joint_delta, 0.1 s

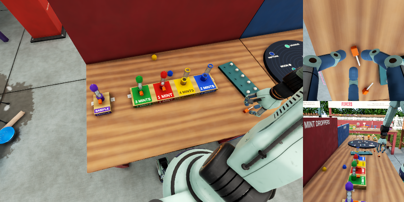R joints 62 25 124 19 26 -45, 190 -365 73, 6 -4 -100, 84 -54 7, 32, tips 0 -24 147, 21 12 146, -21 12 146. Torso joints 292. Base. Head -14 62. Camera 34 195 685, 45 -11 -88, -24 -97 0

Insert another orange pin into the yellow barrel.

R507503496511509363501t500500500i500500500m500500500 B500500500 E501500
